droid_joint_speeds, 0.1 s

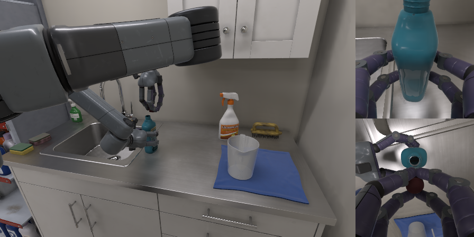R joints 99 47 -102 81 -83 82 -136, 677 -204 246, 4 4 -100, 98 -20 3, 0, tips 23 -5 176, 22 11 175, -22 9 176, -22 -9 175. L joints 93 -10 -130 83 -158 69 35, 683 -170 89, 92 -12 -38, -13 -99 0, 47, tips 22 33 175, 22 -33 175, -22 -34 175, -22 33 175. Torso joints 811. Camera -102 -555 548, 88 26 -40, 27 -96 -4

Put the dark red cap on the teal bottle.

[-0.09, -0.23, -0.01, -0.11, -0.04, -0.07, 0.11, 1.00, 0.000, 0.000, 0.000, 0.000, 0.000, 0.000, 0.000, 0.000, 0.000, 0.000, 0.000, 0.000, 0.00, -0.01, 0.00, 0.00, 0.01, 0.01, -0.01, 0.79, 0.000, 0.000, 0.000, 0.000, 0.000, 0.000, 0.000, 0.000, 0.000, 0.000, 0.000, 0.000, 0.000]
